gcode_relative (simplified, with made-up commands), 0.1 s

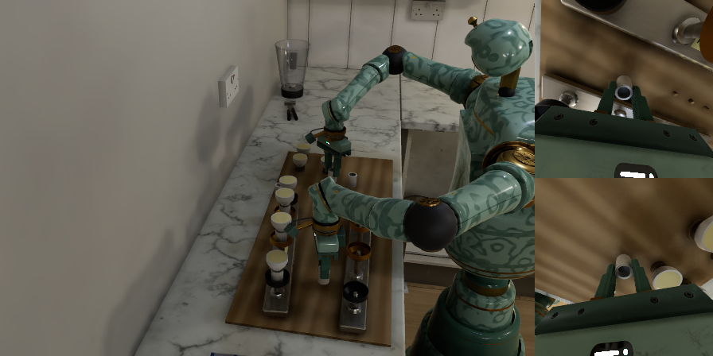R 483 -197 970, 1 0 -100, 73 -69 0, 28. L 454 295 973, 0 0 -100, 22 -97 0, 28. Base. Camera 373 1304 1821, 18 -84 -51, -98 -20 -1

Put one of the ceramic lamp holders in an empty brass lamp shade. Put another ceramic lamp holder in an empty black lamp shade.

T1 G91 G1 X-3.3 Y7.4 Z17.1 A0.0 B0.0 C2.1 S18.0
T2 G91 G1 X-2.9 Y-1.3 Z20.8 A0.0 B-0.1 C2.4 S0.2
